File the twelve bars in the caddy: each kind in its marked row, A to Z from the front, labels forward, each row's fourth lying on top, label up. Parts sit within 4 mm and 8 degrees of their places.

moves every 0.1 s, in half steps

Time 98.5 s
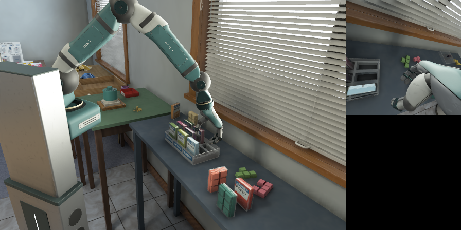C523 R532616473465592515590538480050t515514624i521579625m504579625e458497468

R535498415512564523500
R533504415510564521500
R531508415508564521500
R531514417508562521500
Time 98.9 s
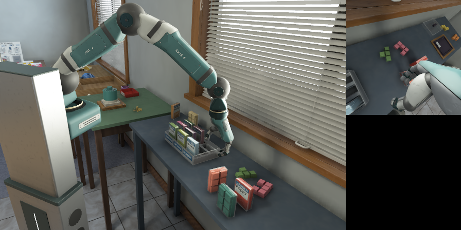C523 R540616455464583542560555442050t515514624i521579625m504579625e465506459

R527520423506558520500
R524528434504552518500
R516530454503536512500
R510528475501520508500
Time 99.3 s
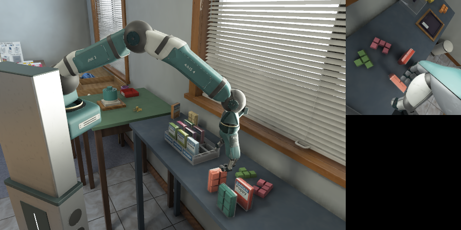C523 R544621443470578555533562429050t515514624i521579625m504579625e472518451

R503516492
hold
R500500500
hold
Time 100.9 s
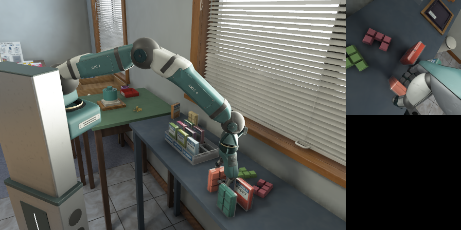C523 R545639442471578556530563428037t515520624i521572625m504572625e477530449

Rt500504500i500497500m499500500
Rt501517497i500489498m500498499
Rt502527494i499483496m500495498
Rt502526493i499483495m500492498
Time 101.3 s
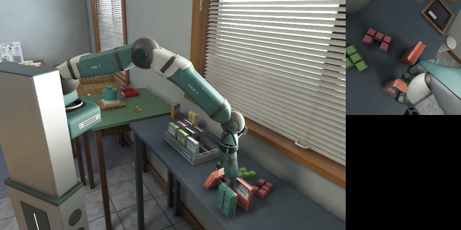C523 R545639442471578556530563428021t516531622i521566624m504569624e477530449

Rt502520494i499484495m500489498
R500496500i500482494m500490497
R500480500t501519493i500482494m500490497
R500458504500498498500t501521492i500482494
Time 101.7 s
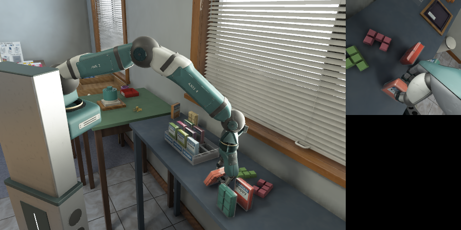C523 R545637442471578556530563428019t516530623i521564624m504566624e476529449

R506438522500486496500t501522492m501491497
R512430545499472492500
R519448577499454488500
R521472599497440484500
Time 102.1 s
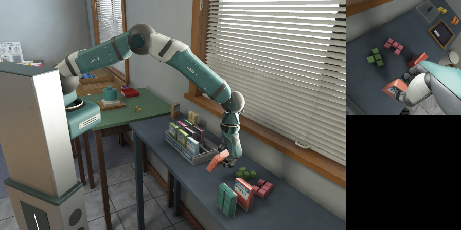C523 R547626451465580549547560435019t516530623i521563624m505566624e474520455

R513486607496432482500
R503488604494432480500
R493490601494432480500
R484490598492432481500
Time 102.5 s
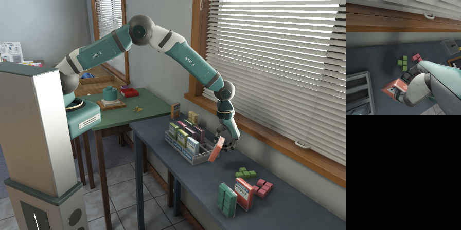C523 R548623474458588522583547470019t516530623i521563624m505566624e472514467

R480490596492432479500
R474490595490432479500
R464490591490432479500
R455490586488434477500
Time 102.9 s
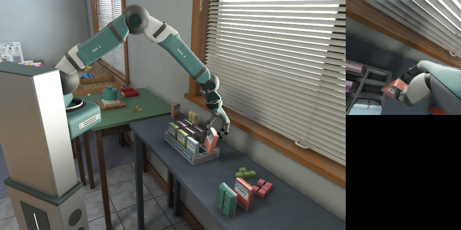C523 R543622490466594499594534507019t516530623i521563624m505566624e466507476

R446492577488438477500
R441498563488446481500
R454508544491462487500
R472516527495478492500
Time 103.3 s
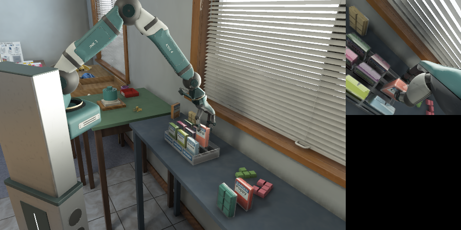C523 R532622503485597481588522542019t516530623i521563624m505566624e459499483

R489512513498490498500
R496506504500498500500
hold
hold
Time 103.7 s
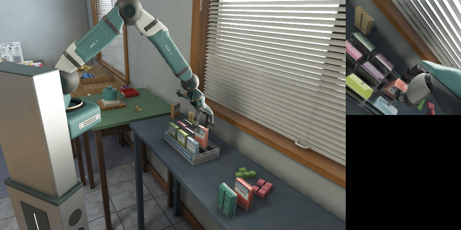C523 R531623503486597480587522544019t516530623i521563624m505566624e459500484

R500504500504504498500
R500510498505508494500
R500514496507510491500
R498516496507510491500
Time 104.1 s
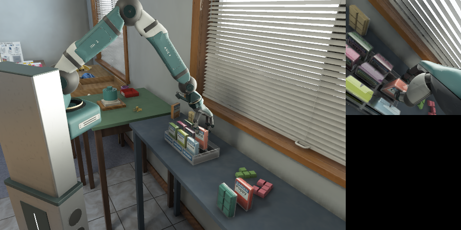C523 R532626503489598484590516540019t516530623i521563624m505566624e459500483

R500516498
R500518500
R500518500
R500520500
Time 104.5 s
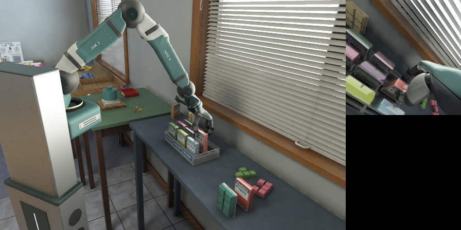C523 R531630503490598486591515539019t516530623i521563624m505566624e461502484

R500520498
R500522500
R498524500
R498524500t502517494i499488496m500492497
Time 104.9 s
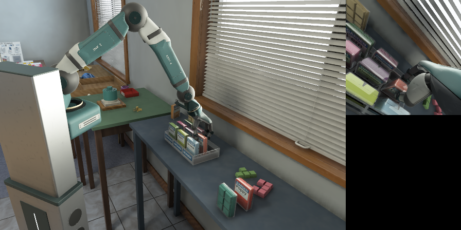C523 R531635503490598485591515539019t516530623i521563624m505566624e463505484

R500514500t500506499i500496499m500497499
R502506500t500499500i500501500m500501500
Rt500497500i500503500m500503500
Rt500496500i500504500m500505500
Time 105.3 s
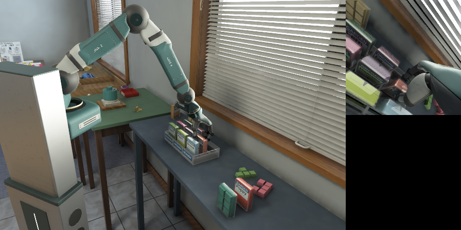C523 R532636503490598485591515539023t516528624i521565625m505567625e464506485

Ri500503500
R500498500t500498500m500501500
hold
hold
R500478500
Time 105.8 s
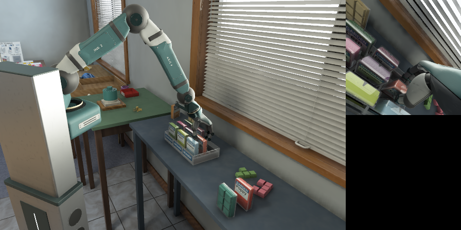C523 R532636503490598485591515539029t516525623i522568625m505570625e464506484

R500454504498498500500t500493500i500506500m500506500
R498432518492480501500i500507500
R495426537482462504500t500493501m500506501
R496440551476444504500i500504501
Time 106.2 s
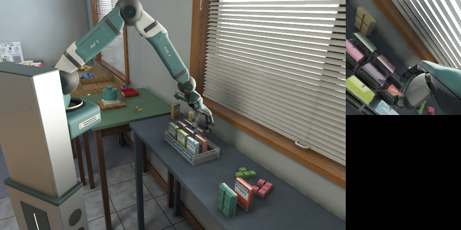C523 R531624507492597478585518550041t516519624i522574625m505575625e458499485

R495464559472434504500
R493480563472430506500t500499500
R493486563472428506500
R491490563474428504500m499500500
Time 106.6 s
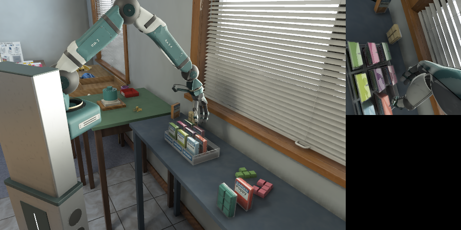C523 R531617518505591458551534579044t515517624i522577626m505576626e456499491

R491492563476428504500
R491494561476428504500
R491496559478428504500
R491500559478428504500
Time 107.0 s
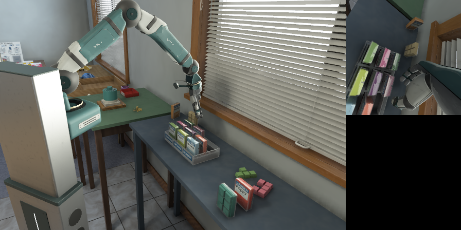C523 R530616530528583451505550587045t515517624i522577626m504576626e456503499

R491500559480428504500
R491500559480426504500
R491500557482426506500
R493502555482426506500
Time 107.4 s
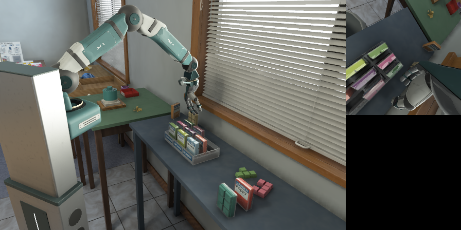C523 R529616543549578461460560569045t515517624i522577626m504576626e456507506

R495502557484426505500
R495502557485426507500
R495504557487426507500
R495506557487426509500
